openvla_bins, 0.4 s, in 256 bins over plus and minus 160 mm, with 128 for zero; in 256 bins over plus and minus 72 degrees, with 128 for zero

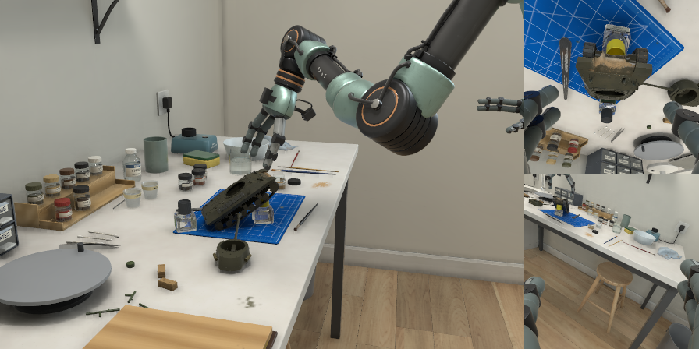R 673 -166 1506, -98 18 -11, -20 -57 79, 126, tips 0 -75 146, 12 74 147, -12 74 147. L -7 -40 1081, -38 91 14, 32 27 -91, 101, tips 0 60 145, 12 -59 146, -12 -59 146. Camera 1162, 0 -96 -28

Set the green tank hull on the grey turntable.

128 128 128 128 128 128 255 128 128 128 128 128 128 128 128 128 115 160 132 128 129 129 206 128 128 128 128 128 128 128 128 128
